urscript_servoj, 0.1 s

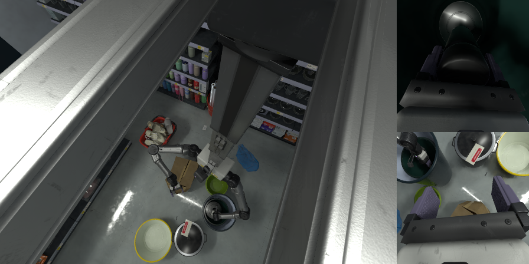R joints 112 54 -124 135 -126 27 44, 434 -123 749, 39 63 -67, 85 -53 0, 94. L joints 31 51 -78 90 -116 63 -120, 335 313 324, -22 -8 -97, -34 94 0, 66. Torso joints 49. Base. Camera 378 86 2518, -30 -23 -92, -61 79 0
servoj([1.9500, 0.9457, -2.1721, 2.3562, -2.1953, 0.4696, 0.7634]) # right
rq_move(0) # right
servoj([0.5413, 0.8867, -1.3690, 1.5721, -2.0294, 1.0919, -2.0872]) # left
rq_move(75) # left
set_torso([0.049])
set_base([0.000, 0.000, 0.0000])

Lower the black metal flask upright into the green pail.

servoj([1.9501, 0.9463, -2.1727, 2.3558, -2.1948, 0.4681, 0.7622]) # right
servoj([0.5057, 0.7889, -1.3821, 1.3799, -2.0308, 1.0069, -2.1636]) # left
rq_move(102) # left
